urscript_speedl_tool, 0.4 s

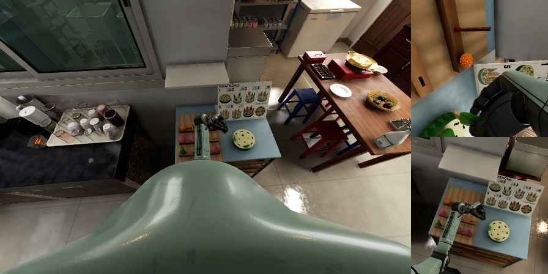R 135 814 550, 78 62 -13, -8 29 95, 7, tips 19 42 149, 31 68 150, 8 68 150, -14 49 75. Camera 952, 0 86 50, 100 0 0

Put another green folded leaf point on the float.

speedl(in_tool([-0.156, 0.053, 0.170, 0.00, 0.00, 0.00]), a=5)
rq_move(255)
set_thumb([0.000, 0.000, 0.000])
set_index([0.000, 0.000, 0.000])
set_middle([0.000, 0.000, 0.000])
set_ring([0.000, 0.000, 0.000])
